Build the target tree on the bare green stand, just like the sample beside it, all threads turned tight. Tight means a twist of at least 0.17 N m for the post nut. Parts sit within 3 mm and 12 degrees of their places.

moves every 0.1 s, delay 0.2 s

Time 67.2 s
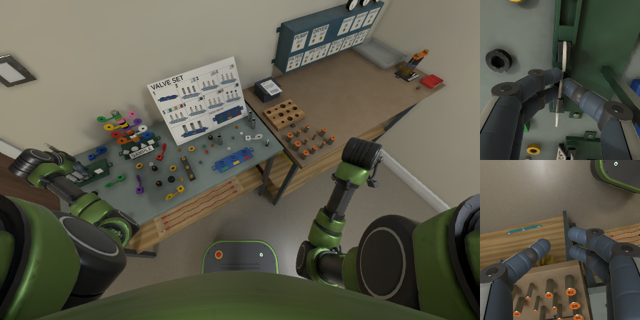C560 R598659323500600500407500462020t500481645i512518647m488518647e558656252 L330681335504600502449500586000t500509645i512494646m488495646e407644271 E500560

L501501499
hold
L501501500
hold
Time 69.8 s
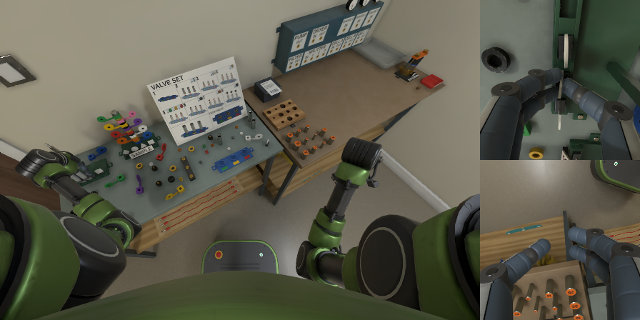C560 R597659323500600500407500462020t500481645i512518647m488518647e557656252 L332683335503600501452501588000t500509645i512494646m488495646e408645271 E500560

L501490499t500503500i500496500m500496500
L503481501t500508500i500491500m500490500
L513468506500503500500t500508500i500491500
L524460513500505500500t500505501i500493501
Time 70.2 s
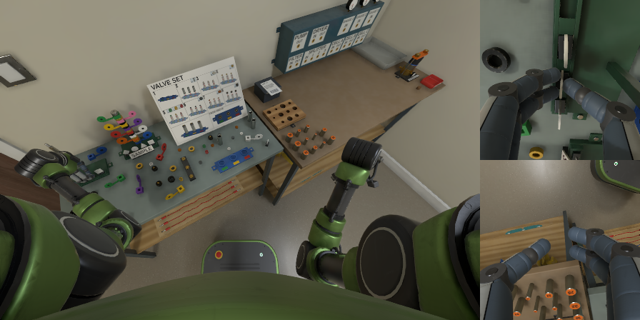C560 R598659323500600500407500462020t500481645i512518647m488518647e558656251 L332683335503600501452501588003t500512645i512491646m488492646e408645271 E500560

L539462522500509500500
L551470529500512500500m500498500
L559482534500515500500i500499500
L562490536500517500500
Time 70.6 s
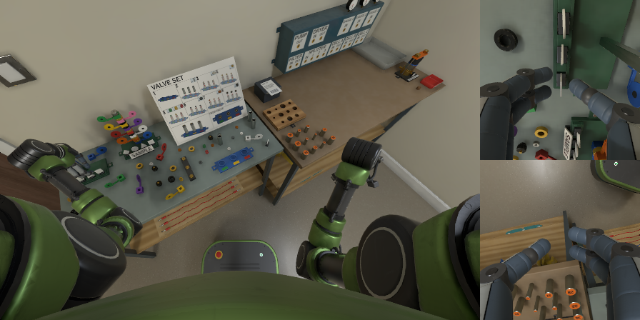C560 R598659323500600500407500462020t500481645i512518647m488518647e558656252 L340671340503600501458501591019t500519646i512483647m488483646e410645274 E500560

L562497535500520500500
L561501533500523500500
L560503531500525500500
L560503528501525500500
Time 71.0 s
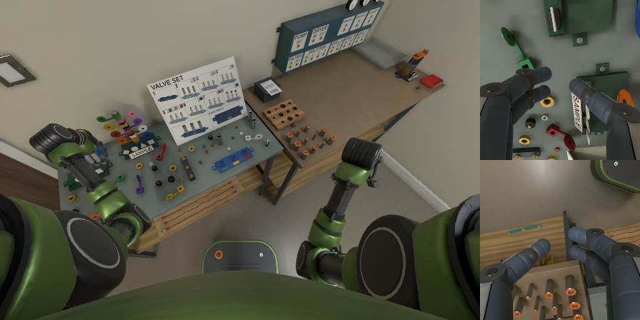C560 R598659323500600500407500462020t500481645i512518647m488518647e557656251 L357668350502600500473501596020t500519646i512482646m488482646e415646276 E500560

L560503525501526499500
L560502522501526499500
L560501520500526500500
L561500518500525500500
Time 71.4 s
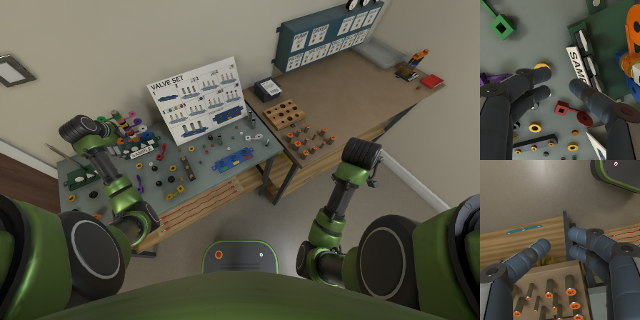C560 R598659322500600500407500462020t500481645i512518647m488518647e557656251 L376669360502600499501501600020t500519646i512482646m488482646e421647278 E500560

L562499516500525500500
L562498515500525500500
L562497514500526500500
L562497512500526499500
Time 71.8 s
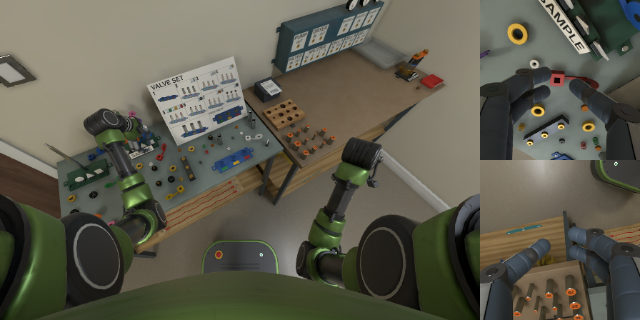C560 R597659322500600500407500462020t500481645i512518647m488518647e557656251 L396669367501600499530501596020t500519646i512482646m488482646e427648280 E500560

L563496511501525499500
L564496510501525499500
L565496510501525500500
L566496509500526500500
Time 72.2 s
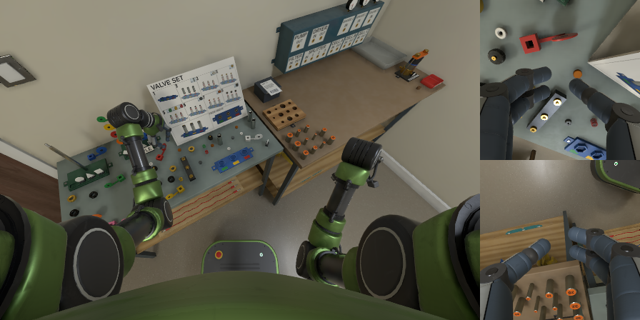C560 R597659322500600500407500462020t500481645i512518647m488518647e557656251 L419669372501600498558501581020t500519646i512482646m488482646e433647284 E500560

L567495508500526500500
L568495507500525499500
L569494507500525499500
L570494506500525499500
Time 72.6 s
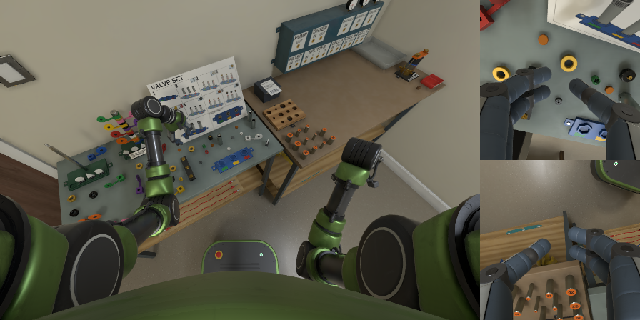C560 R597659322500600500407500462020t500481645i512518647m488518647e557656251 L437668375500600498577501564020t500519646i512482646m488482646e437646287 E500560

L572494505500525500500
L573494505501526499500
L573494505501526499500
L573494505501525499500
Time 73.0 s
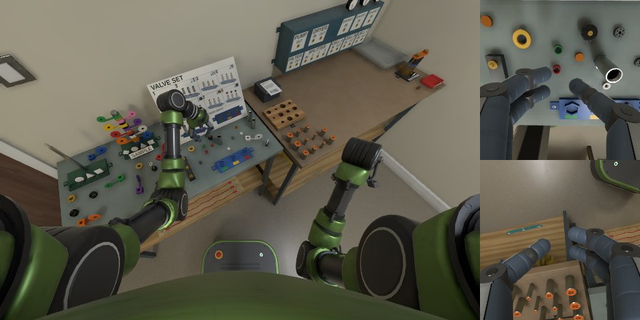C560 R597659322500600500407500462020t500481645i512518647m488518647e557656251 L460666377500600498592501540020t500519646i512482646m488482646e444644292 E500560

L574494505500525499500
L574495504500524500500
L574496504500524500500
L573496504501524499500
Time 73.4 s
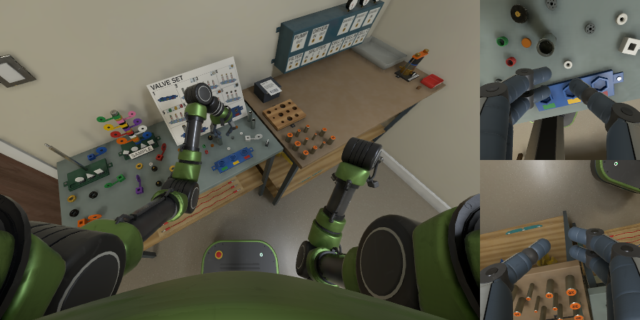C560 R597659322500600500407500462020t500481645i512518647m488518647e557656251 L484664380500600499599500512020t500519646i512482646m488482646e453639298 E500560

L573497505501524499500
L573499505501524499500
L571502504500521499500
L566505503500517499500
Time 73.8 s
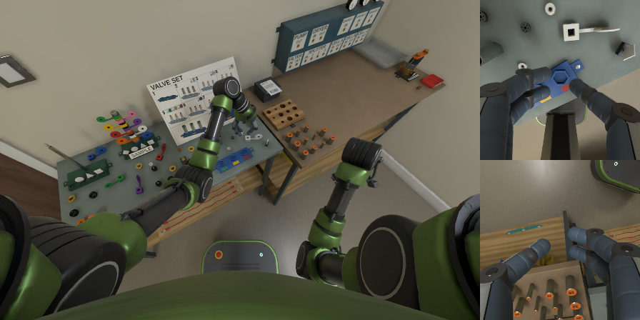C560 R597659322500600500407500462020t500481645i512518647m488518647e557656251 L508663382499600499599501485020t500519646i512482646m488482646e464632306 E500560

L551509502501511499500
L534511501501507499500
L517509500
hold
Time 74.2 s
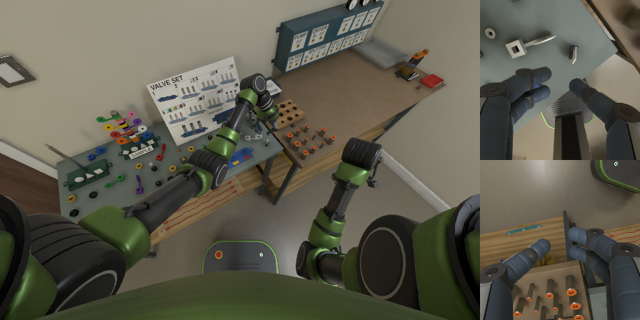C560 R597659322500600500407500462020t500481645i512518647m488518647e557656251 L529665383499600499593500465020t500519646i512482646m488482646e476620312 E500560

hold
hold
hold
hold
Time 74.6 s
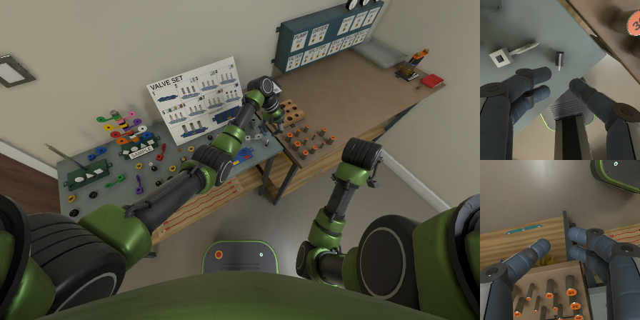C560 R597659322500600500407500462020t500481645i512518647m488518647e557656251 L534668384500600500592500462020t500519646i512482646m488482646e479618313 E500560

hold
L498499499
L497499499
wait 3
L499503499
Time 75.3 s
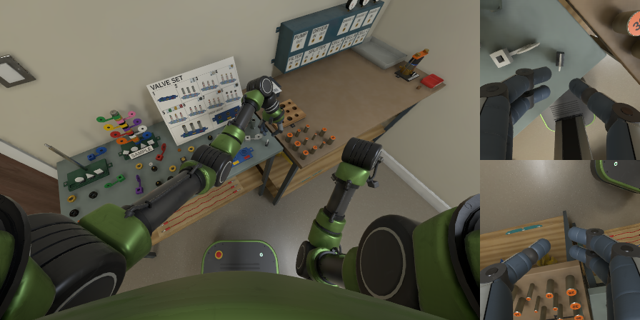C560 R597659322500600500407500462020t500481645i512518647m488518647e557656251 L534668384500600500592500462020t500519646i512482646m488482646e478618313 E500560

L499508500
L499518500500499500500
L499527501
L499534500500498500500
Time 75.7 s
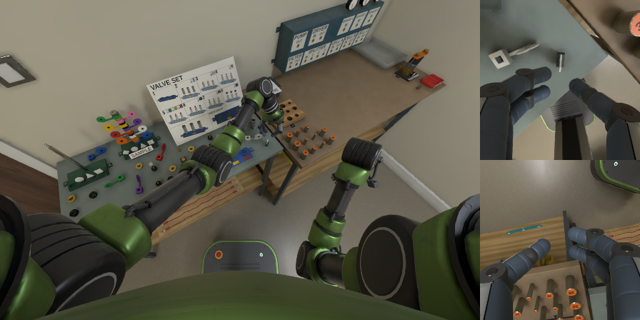C560 R597659322500600500407500462020t500481645i512518647m488518647e557656251 L534669384500600500592500462020t500519646i512482646m488482646e478618313 E500560

L499535500
L499529499
L499521499
L499512499
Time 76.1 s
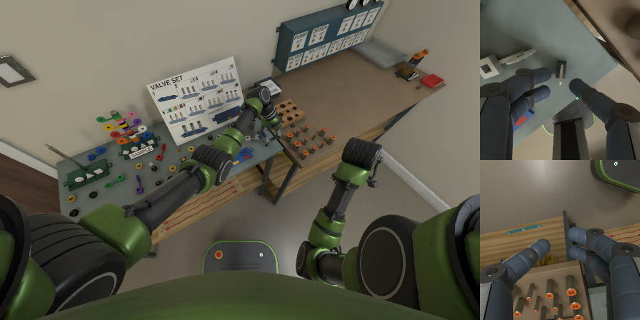C560 R597659322500600500407500462020t500481645i512518647m488518647e557656251 L534680384500600499593500464020t500519646i512482646m488482646e478618313 E500560

hold
hold
hold
hold
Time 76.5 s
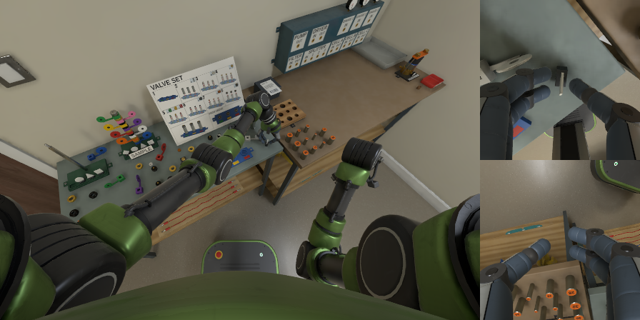C560 R597659322500600500407500462020t500481645i512518647m488518647e557656251 L534684384500600500593500464020t500519646i512482646m488482646e479617314 E500560

Lt500494499i500505500m500504500
hold
Lt500494500m500504500
Lt500495500i500505500m500504500
Lt500496500i500505500m500504500
Lt500495500i500505500m500504500
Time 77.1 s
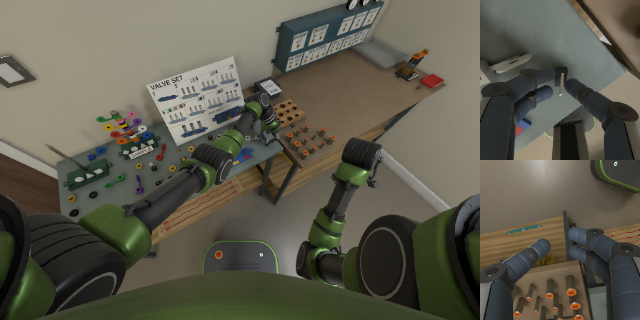C560 R597659322500600500407500462020t500481645i512518647m488518647e557656251 L534684384500600500593500464011t500514645i512486646m488485646e479617314 E500560

Lt500495500i500505500m500504500
Lt500495500i500505500m500504500
L497495498t500499500i500505500m500504500
L494489497t500497498i500502498m500502499
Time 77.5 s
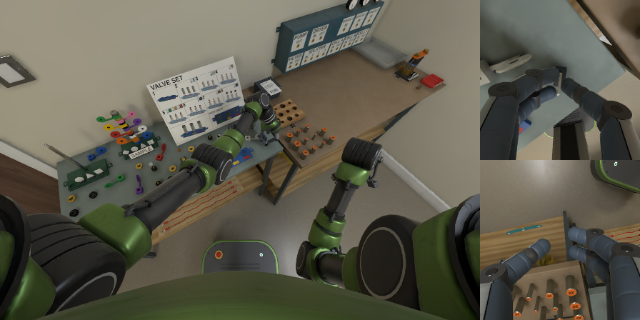C560 R597659322500600500407500462020t500481645i512518647m488518647e557656251 L534684384500600500593500464001t500509646i512491647m488490646e479617314 E500560

L485482493500499500500t500492496i500506497m500505498
L471475486501497500500t500487493i500508495m500508496
L456473479502494499500t500487494i500509496m500509496
L444474474503491499500i500510496
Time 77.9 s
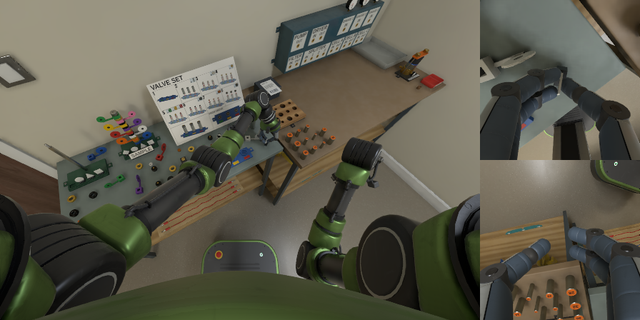C560 R597659322500600500407500462020t500481645i512518647m488518647e557656251 L531681383500600500593500464000t500507645i512493646m488491647e476622311 E500560

L438477471503489498500
L435480470503487498500
L434483469502486499500
L434485469502485499500
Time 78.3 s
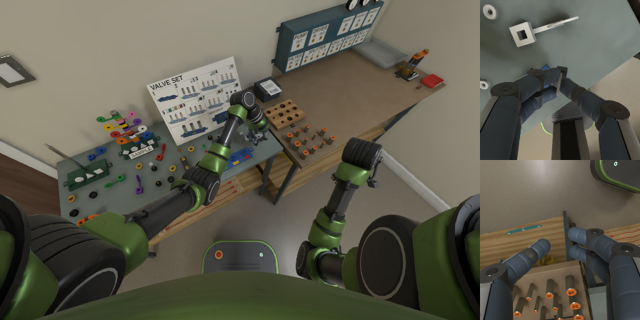C560 R597659322500600500407500462020t500481645i512518647m488518647e557656251 L517674377501600503596500472000t500506645i512493646m488491646e467634301 E500560

L434487469502485499500
L434488469502484499500
L434488469502483499500
L434489470501482499500
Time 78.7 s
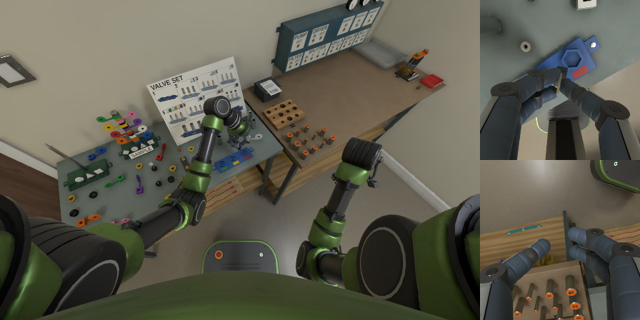C560 R597659322500600500407500462020t500481645i512518647m488518647e557656251 L496669367503600506599498487000t500507645i512493646m488491646e456645288 E500560

L434489470501482500500
L434490470501481500500
L434490470501480500500
L434491470500479500500
